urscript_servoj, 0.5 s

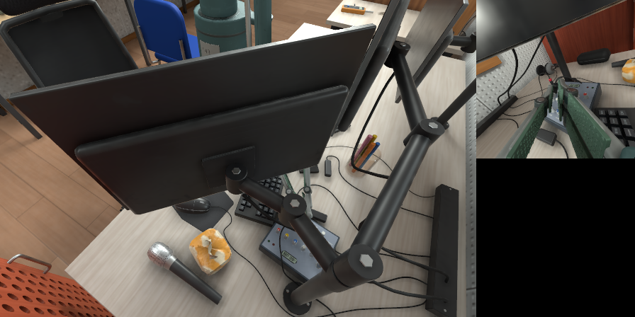R joints -49 59 164 -45 17 -108, 764 754 856, 78 59 -20, 48 -77 -42, 10. Torso joints 189. Camera 1072 735 1424, -52 -31 -80, -51 86 0
servoj([-0.8576, 1.0294, 2.8605, -0.7905, 0.2899, -1.8861])
rq_move(239)
set_torso([0.189])

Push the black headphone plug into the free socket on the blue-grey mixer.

servoj([-0.9158, 1.0629, 2.8031, -0.8851, 0.3305, -2.3718])
rq_move(255)
